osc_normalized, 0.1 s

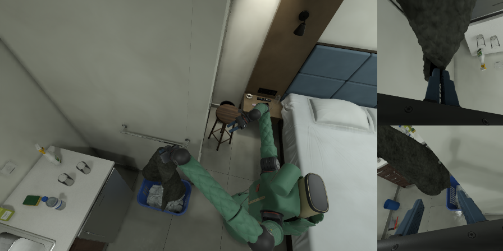R 489 -320 1258, 72 40 -56, 23 -91 -36, 60. L 879 83 1436, 65 -35 -67, 57 81 14, 4. Camera 647 526 2362, 11 -58 -81, -97 -24 4

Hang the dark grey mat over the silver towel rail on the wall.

[0.004, 0.142, 0.053, 0.058, -0.037, 0.027, -0.09, -0.040, 0.012, 0.001, 0.003, -0.001, -0.008, 1.00]
